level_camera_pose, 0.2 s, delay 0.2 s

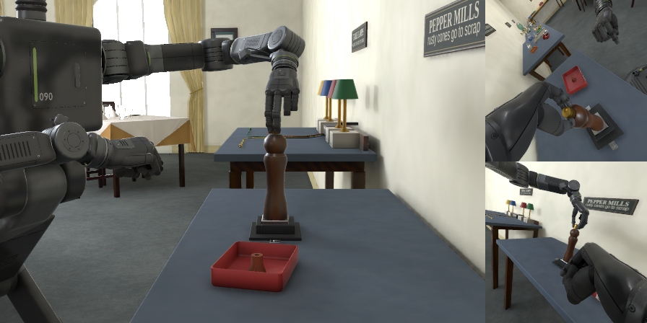R -202 190 1116, 22 75 62, 81 -50 32, 0, tips 21 44 80, 17 48 124, 6 43 75, -10 41 66, -22 39 60. L 75 99 1253, -1 100 0, 17 0 99, 21, tips 14 -27 125, 24 -64 125, 7 -63 126, -10 -42 56, -22 -42 50. Base. Camera 355, 0 14 99, 100 1 0
R449548529522575562581450532000t500500500i500500500m500500500r500500500l500500500 L519525563499600500517500599021t500500500i500500500m500500500r500500500l500500500 B500500500

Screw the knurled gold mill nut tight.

R449547529522575562581450532000i499500500 L519525563500600500445500583030t501504500i500495500m500494500r500501504l501502505
